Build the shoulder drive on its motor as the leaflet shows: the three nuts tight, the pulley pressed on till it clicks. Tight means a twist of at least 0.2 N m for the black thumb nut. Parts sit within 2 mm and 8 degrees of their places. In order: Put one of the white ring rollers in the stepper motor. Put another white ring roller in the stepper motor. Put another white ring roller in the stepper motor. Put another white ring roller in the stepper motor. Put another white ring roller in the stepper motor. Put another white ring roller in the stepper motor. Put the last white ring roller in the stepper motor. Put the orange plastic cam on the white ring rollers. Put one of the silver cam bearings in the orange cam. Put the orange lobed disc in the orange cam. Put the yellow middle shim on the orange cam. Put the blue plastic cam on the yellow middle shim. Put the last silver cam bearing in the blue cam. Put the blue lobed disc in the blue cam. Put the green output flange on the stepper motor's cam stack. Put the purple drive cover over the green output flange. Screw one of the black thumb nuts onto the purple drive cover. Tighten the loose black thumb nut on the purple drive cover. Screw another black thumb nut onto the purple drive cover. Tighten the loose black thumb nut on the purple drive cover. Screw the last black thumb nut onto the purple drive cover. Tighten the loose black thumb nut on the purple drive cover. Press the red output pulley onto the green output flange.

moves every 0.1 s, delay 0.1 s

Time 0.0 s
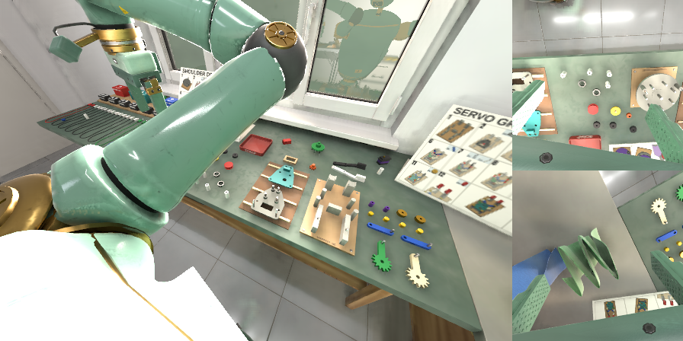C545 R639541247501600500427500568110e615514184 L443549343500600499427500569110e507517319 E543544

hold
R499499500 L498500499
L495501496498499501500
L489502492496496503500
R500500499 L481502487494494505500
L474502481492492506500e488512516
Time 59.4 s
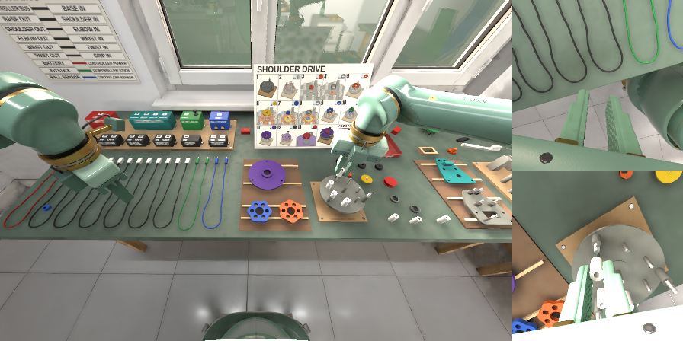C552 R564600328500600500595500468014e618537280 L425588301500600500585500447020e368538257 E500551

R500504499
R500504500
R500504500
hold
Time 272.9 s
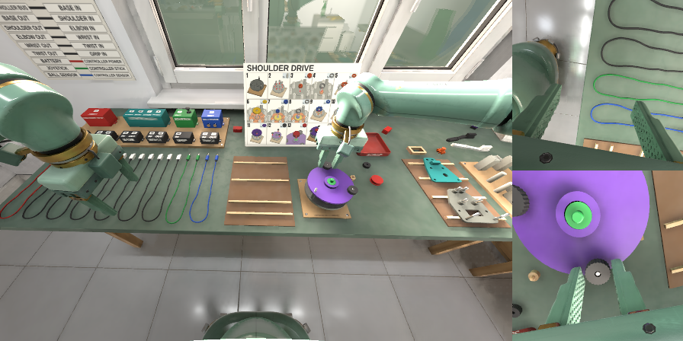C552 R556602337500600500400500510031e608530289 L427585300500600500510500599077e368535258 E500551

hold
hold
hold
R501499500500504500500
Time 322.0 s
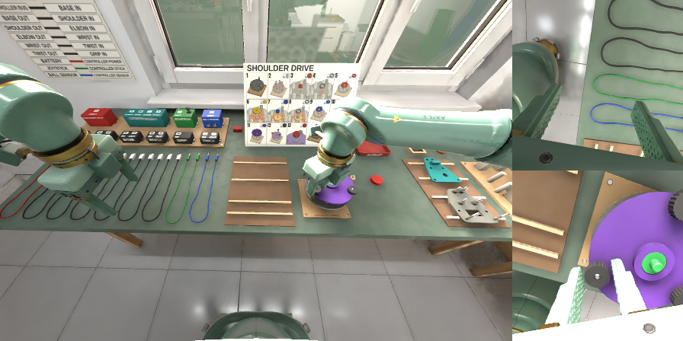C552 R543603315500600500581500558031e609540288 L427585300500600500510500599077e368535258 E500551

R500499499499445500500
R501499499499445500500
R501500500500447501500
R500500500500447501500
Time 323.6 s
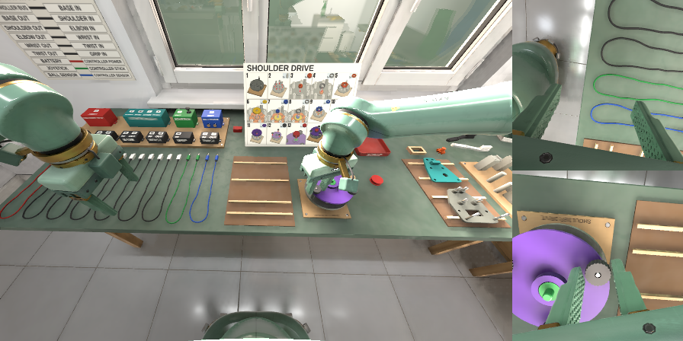C552 R543603315500600500404500472031e606526289 L427585300500600500510500599077e368535258 E500551

R500500500500500500469
hold
hold
hold
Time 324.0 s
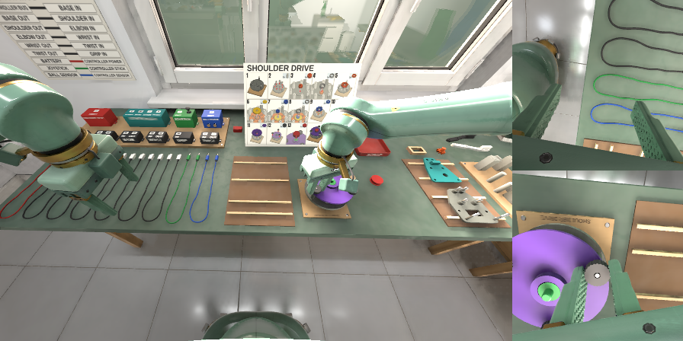C552 R543603315500600500404500472025e606526289 L427585300500600500510500599077e368535258 E500551

R501499500500513500500
R501499500500534499500
R501499500501549499500
R501499500501553499500
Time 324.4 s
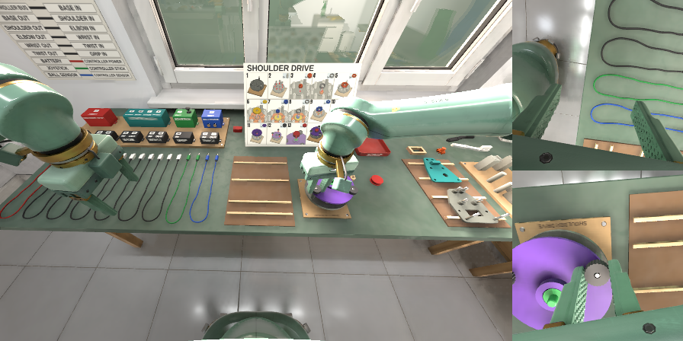C552 R543603315500600500400500496025e607527289 L427585300500600500510500599077e368535258 E500551

R500499500500554499500
R500499500500553500500
R500499500501553500500
R500499500501554499500
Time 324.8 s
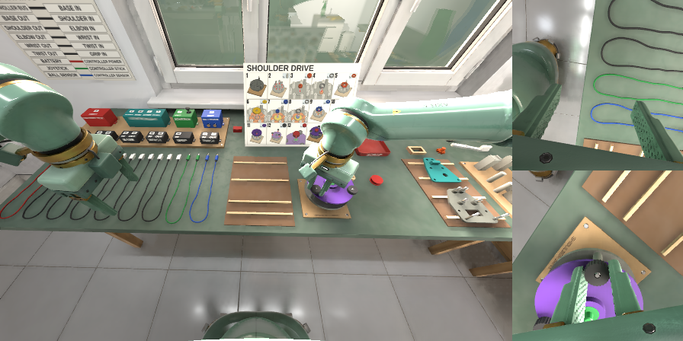C552 R543603315500600500436500577025e608532288 L427585300500600500510500599077e368535258 E500551

R499499500500553499500
R499499500500553500500
R499499500501554500500
R499499501501554500500
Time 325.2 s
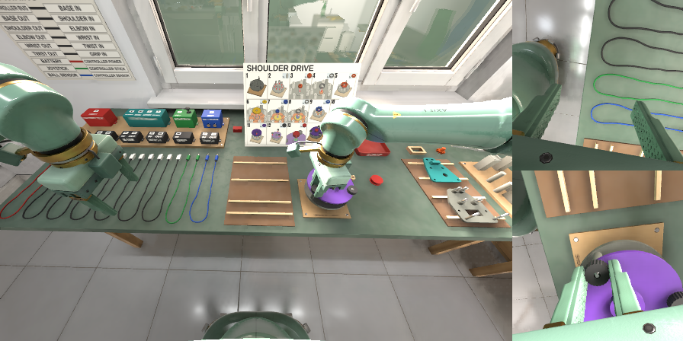C552 R543603315500600500513500599025e609537288 L427585300500600500510500599077e368535258 E500551

R499499501501553500500
R499499501501553499500
R499499502501553499500
R499499502501553500500
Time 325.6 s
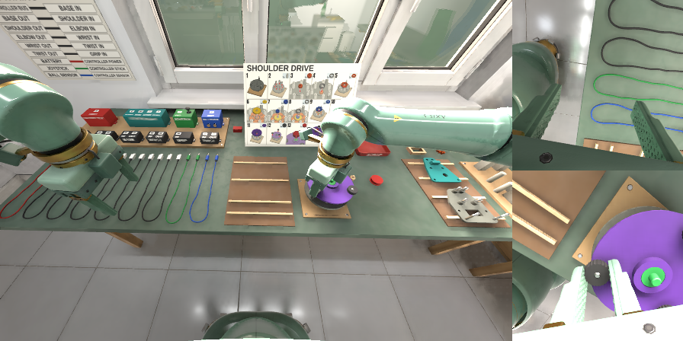C552 R543603315500600499581500558025e609542288 L427585300500600500510500599077e368535258 E500551

R499499502501553500500
R499499502501554499500
R500499502501554499500e500508500
R500499500501554500500
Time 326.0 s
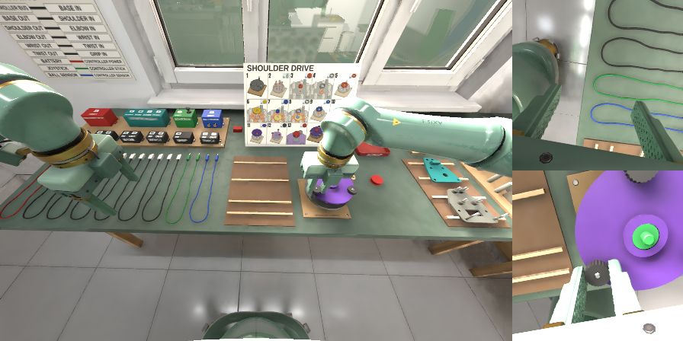C552 R543603315500600500598500481026e610546287 L427585300500600500510500599077e368536258 E500551

R499499499500554499500
R499499499500554499500
R498499499501554500500
R498500500501554500500
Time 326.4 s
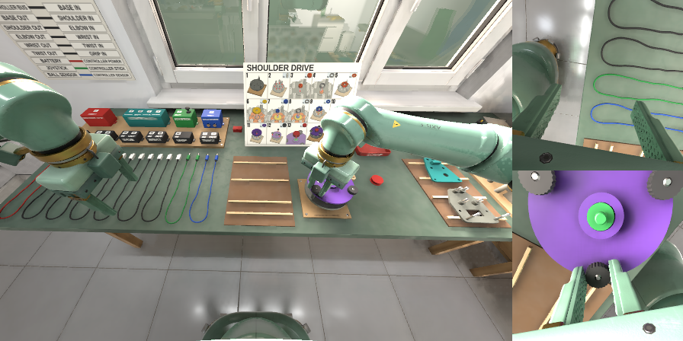C552 R543602315500600500553500415026e609551287 L427585300500600500510500599077e368535257 E500551

R499500500500553500500
R499500500500554500500
R499500501500546500500
R499500501500530500500
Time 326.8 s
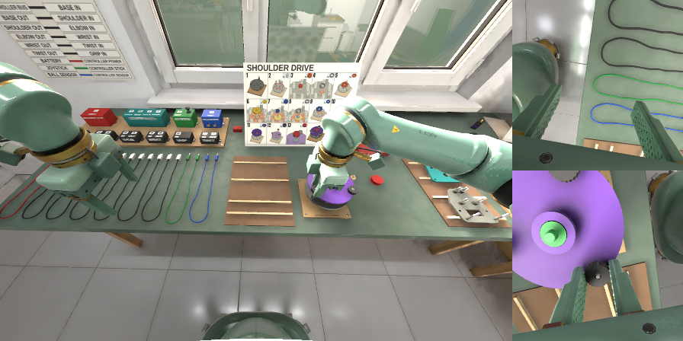C552 R543602315500600500476500403026e608557286 L427585300500600500510500599077e368535258 E500551

R500500501500517500500
R500500500500511500500
R500500500501508500500
R500500500501505500500
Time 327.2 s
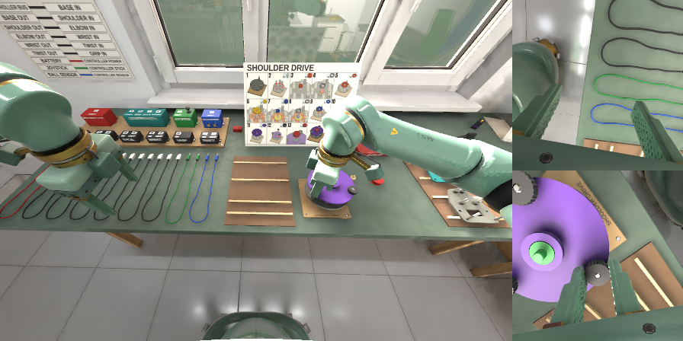C552 R543602315500600500452500412025e608559286 L427585300500600500510500599077e368535258 E500551

R500500500500503500500
hold
hold
R500500500500500500514
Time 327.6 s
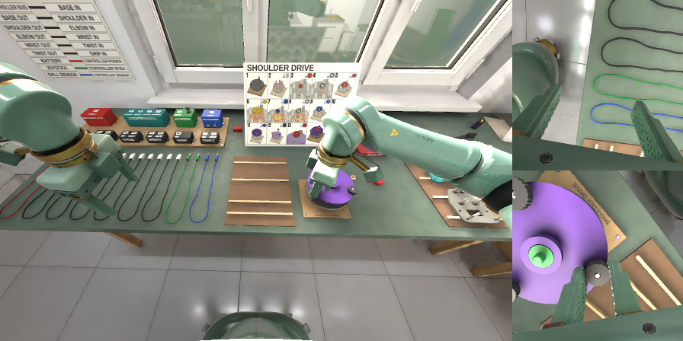C552 R543602315500600500449500414025e608559286 L427585300500600500510500599077e368535258 E500551

R500500500500500500511
hold
hold
hold
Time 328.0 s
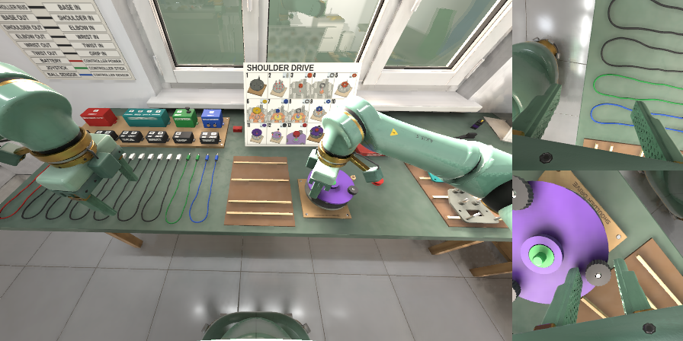C552 R543602315500600500449500414036e608559285 L427585300500600500510500599077e368535257 E500551

hold
R500499500500480500495
R500499500500460500500
R500499500500453500500
R501500499500452500500
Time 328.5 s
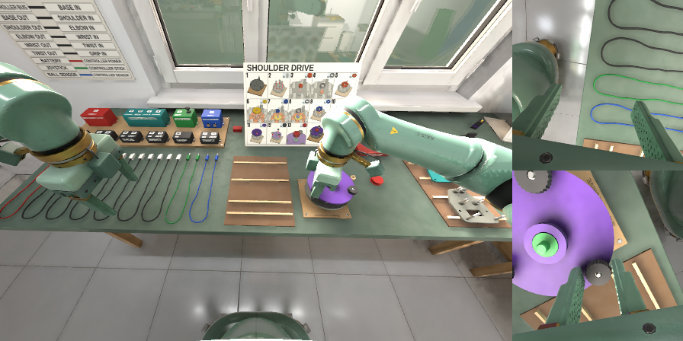C552 R543602315500600500486500401031e608555286 L427585300500600500510500599077e368535257 E500551

R501500499500454500500
R500499500500457500500
R500499500500470501500
R500499499500484501500
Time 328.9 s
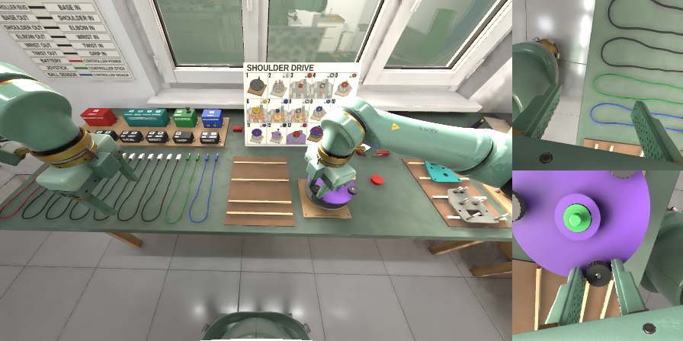C552 R543602315500600500550500413031e609550287 L427585300500600500510500599077e368535257 E500551

R500499498500494500500
hold
hold
R500500500500500500469
